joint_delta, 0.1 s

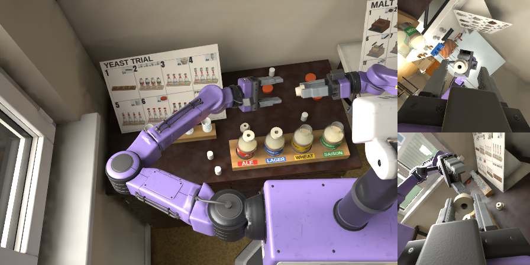R joints 99 48 65 104 25 -43 -67, 485 5 271, -3 99 -14, 84 -5 -54, 37. L joints 82 71 87 118 -11 -32 46, 490 90 272, 26 -94 -22, 55 -4 83, 58. Torso joints 745. Base. Camera -134 226 1193, 46 10 -88, 1 -99 -11

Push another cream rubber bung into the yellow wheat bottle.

R661457380522384505626463 L532484485426479326507500 B500500500
